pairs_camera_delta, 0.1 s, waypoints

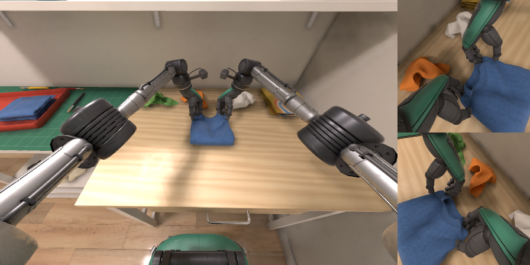R 118 -73 614, 0 95 30, -50 -26 82, 30, tips 15 24 124, 21 69 126, 4 69 125, -13 70 122, -28 71 109. L -14 -73 614, 0 96 29, -51 25 -82, 30, tips 15 -24 124, 21 -69 126, 4 -69 125, -13 -69 122, -28 -71 110. Base. Head 0 38. Camera 454, 0 -66 -75

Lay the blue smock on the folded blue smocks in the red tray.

R: position x=+0 y=-1 z=-2 rotation rx=+0.0 ry=+0.4 rz=+0.0 grip=-1 thumb thumb_x=+0 thumb_y=+0 thumb_z=+0 index index_x=+0 index_y=+1 index_z=-1 middle middle_x=+0 middle_y=+0 middle_z=+0 ring ring_x=+0 ring_y=+0 ring_z=+0 little little_x=+0 little_y=+0 little_z=+0 | L: position x=+0 y=-1 z=-2 grip=-1 thumb thumb_x=+0 thumb_y=+0 thumb_z=+0 index index_x=+0 index_y=+0 index_z=+0 middle middle_x=+0 middle_y=+0 middle_z=+0 ring ring_x=+1 ring_y=+0 ring_z=+0 little little_x=+0 little_y=+0 little_z=+0 | base forward=+0 left=+0 turn_left=+0.0
